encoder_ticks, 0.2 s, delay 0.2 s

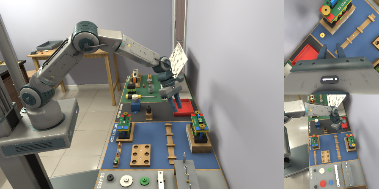R joints 22 45 30 85 -55 49 87, 701 -99 111, 26 -32 -91, -81 -59 -3, 31. Torso joints 490. Base. Camera 439 -854 623, 11 87 -48, 99 -16 -6
2296,2564,2386,3019,1428,2609,3040,31,490,0,0,2048

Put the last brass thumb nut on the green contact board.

2327,2660,2402,2952,1305,2454,2795,31,490,0,0,2048
